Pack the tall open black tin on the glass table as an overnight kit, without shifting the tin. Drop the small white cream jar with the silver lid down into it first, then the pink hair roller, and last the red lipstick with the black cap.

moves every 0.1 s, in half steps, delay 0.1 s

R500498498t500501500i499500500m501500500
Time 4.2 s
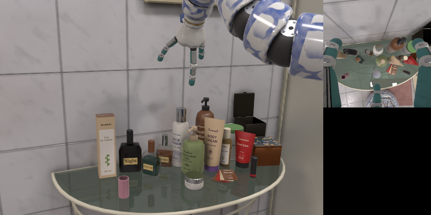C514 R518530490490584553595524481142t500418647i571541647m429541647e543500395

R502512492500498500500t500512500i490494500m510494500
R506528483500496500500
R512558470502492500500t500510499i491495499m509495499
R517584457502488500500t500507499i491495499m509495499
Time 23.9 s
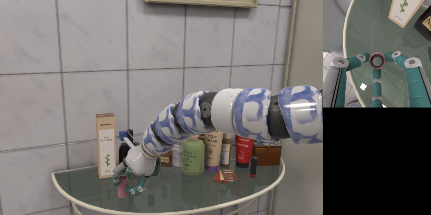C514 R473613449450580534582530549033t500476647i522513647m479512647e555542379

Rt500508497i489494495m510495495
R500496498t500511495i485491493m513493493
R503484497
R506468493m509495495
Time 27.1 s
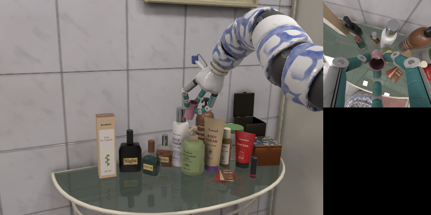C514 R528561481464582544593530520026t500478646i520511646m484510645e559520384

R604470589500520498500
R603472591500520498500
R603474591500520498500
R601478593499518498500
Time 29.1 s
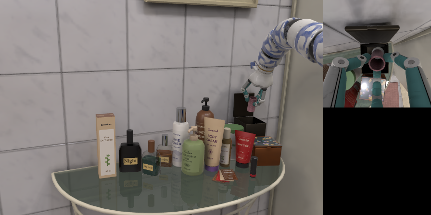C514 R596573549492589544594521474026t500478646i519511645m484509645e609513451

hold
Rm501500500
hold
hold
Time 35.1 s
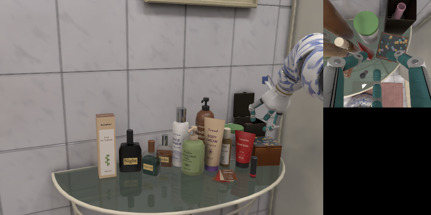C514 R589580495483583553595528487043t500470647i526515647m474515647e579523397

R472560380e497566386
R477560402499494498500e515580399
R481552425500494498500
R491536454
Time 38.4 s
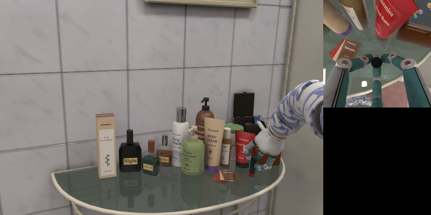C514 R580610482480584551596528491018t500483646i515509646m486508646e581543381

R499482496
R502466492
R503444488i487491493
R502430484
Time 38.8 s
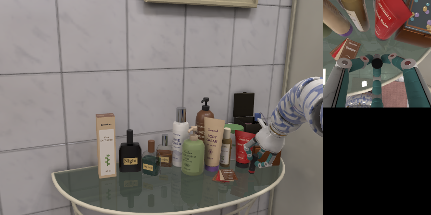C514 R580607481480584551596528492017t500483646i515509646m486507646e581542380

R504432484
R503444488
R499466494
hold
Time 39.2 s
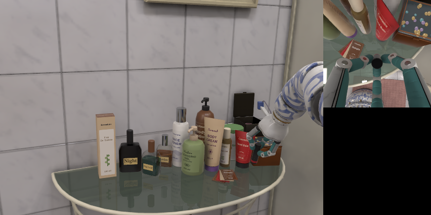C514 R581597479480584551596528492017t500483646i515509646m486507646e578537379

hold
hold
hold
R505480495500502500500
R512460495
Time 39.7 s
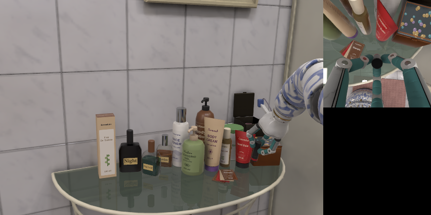C514 R581595479480584551596528491017t500483646i515509646m486507646e578536379

R520432503500504500500
R527410515500506498500
R533398533500508500500m513494493
R535398550502508500500
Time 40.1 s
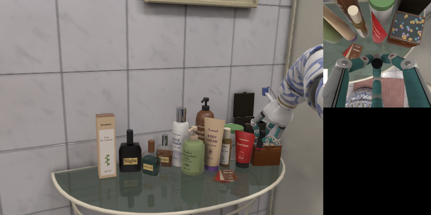C514 R585584480482584551596527489017t500483646i515509646m486507646e577531380

R532406572504508501500
R530416588506508501500
R529432602504510501500
R524446613502508500500
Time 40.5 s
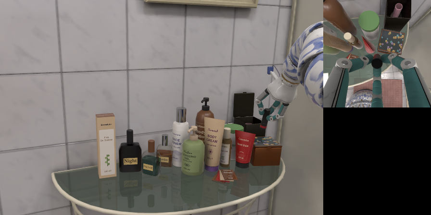C514 R591569493484583554595528485017t500483646i515509646m487508646e578524392

R518466620496508499500
R513480623492508498500e548480625
R508494617488508497500
R505506606486506497500
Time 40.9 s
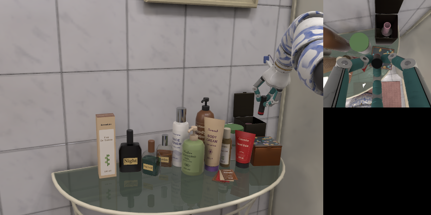C514 R593564514488585552594527479017t500483646i515509646m487508646e583519412

R503516597486506497500
R501522589486506497500
R498526582488506499500
R498524567490504500500
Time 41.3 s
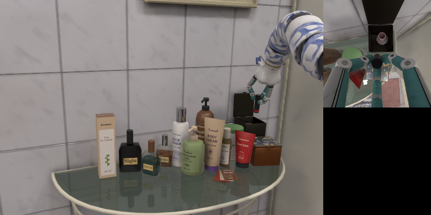C514 R594566531492589545594522473017t500483646i515509646m487508646e593516432

R495522552
R496512532498502501500
hold
Rt500507497i489492494m510494495
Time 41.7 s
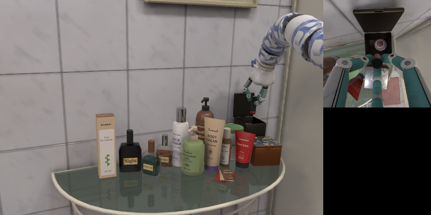C514 R594570540493591541593520471017t500483646i515509646m487508646e602513444

Rt500506498i491493495m508496496
hold
Ri491494495
hold
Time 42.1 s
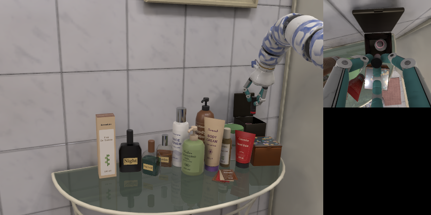C514 R594570540493591541593521470018t500482646i515508646m487508646e603513444

hold
hold
R497498497
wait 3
R489508510
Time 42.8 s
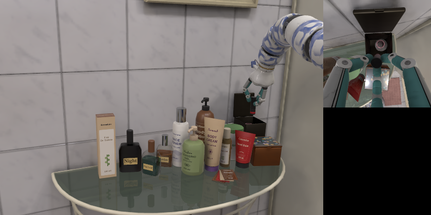C514 R594570540493591541593521470018t500482646i515508646m487508646e603513444

R480520524
R471534536t501507497m507495497
R470540540t501508496i489494495m508495496
R474546529t501509495i488493494m510494494
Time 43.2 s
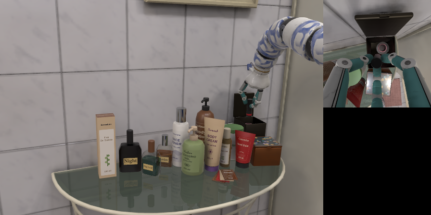C514 R591575544493591541593520470018t500482646i515508646m486507646e605512448

R485544519t501510495i487492493m512493493
R494544509
R496548499t501510496
R498542500t501510496
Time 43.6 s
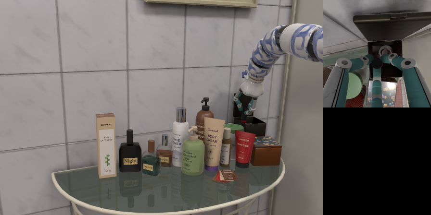C514 R588583548493591541593520470017t500483646i515509646m487507646e609512454

R498536500
R499526498
Rt501507497i490494495m509495496
Rt500502499i497498499m503498499
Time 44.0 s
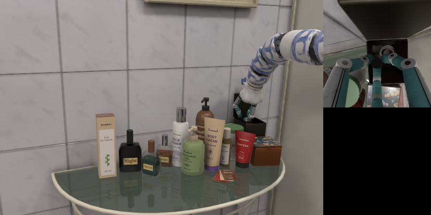C514 R588590548493591541593520470017t500483646i515509646m487507646e610514455

Rt500499500i501500500m499501500
R500496498t500497500i503501500m497501500
Rt500496500i504502500m496502500
hold
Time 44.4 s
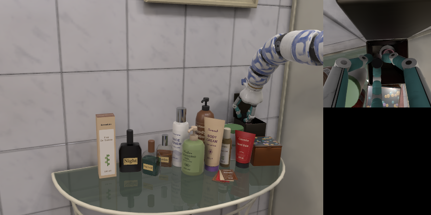C514 R588590548493591541593521470022t500480646i517510646m484508646e611514455

Rm497502500
Rt500499500m497502500
Rt500499500
hold
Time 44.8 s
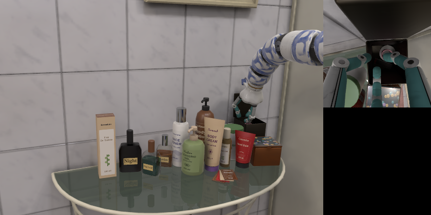C514 R588590548493591541593521470028t500478646i520511647m481510647e611514455

hold
Rm500501500
hold
Rt500499500
R500496498
hold
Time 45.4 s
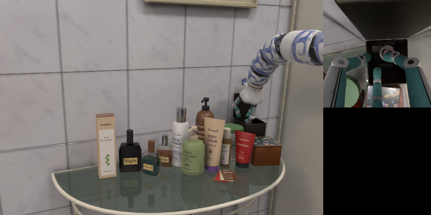C514 R588590548493591541593521470030t500476646i520511647m480512647e611514455

hold
R501476496e493500494
R502452492
R505426481
R509412465t500499500i502501500m498501500
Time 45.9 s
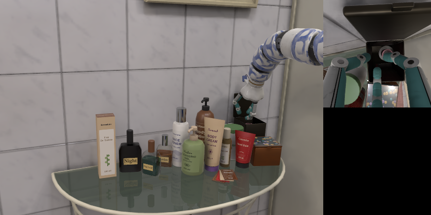C514 R589585548493591541593521471030t500476646i520511647m480512647e610514454

R515398454t500487500i512507500m488507500
R519388449t500481500i517510500m483510500
R519400449
R514420458
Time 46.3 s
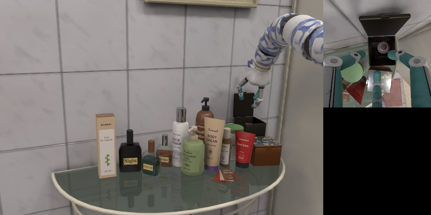C514 R591568541492590542593521471058t500462646i532518647m468519647e603512446

R507448471
R504472484m499500500
hold
hold
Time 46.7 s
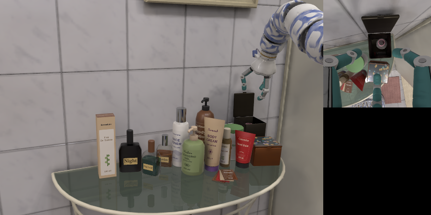C514 R593559537493591542593521470069t500457646i537521647m463522647e599508442

hold
hold
hold
hold
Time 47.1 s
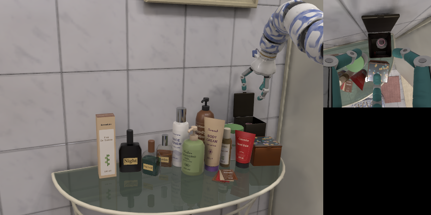C514 R593559536493591541593521470070t500457646i537521647m463521647e598508442

hold
hold
hold
hold
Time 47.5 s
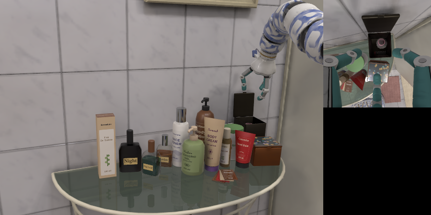C514 R593559536493591541593521470070t500457646i537521647m463521647e598508442

done
